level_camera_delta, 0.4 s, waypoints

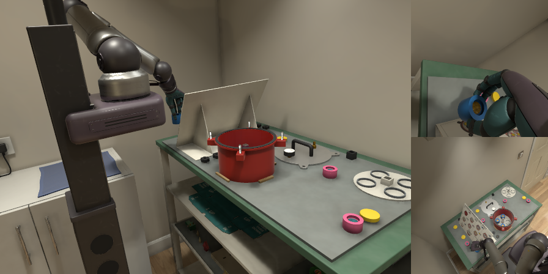R -157 317 1233, 11 99 -1, 11 0 99, 38, tips 15 19 124, 24 72 125, 6 71 125, -10 41 57, -22 42 52. Base. Camera 471, -3 33 94, 100 8 0

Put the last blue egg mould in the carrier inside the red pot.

R491417379500433501485t501511498i500494499m500494499r500502499l500500499 B500500500
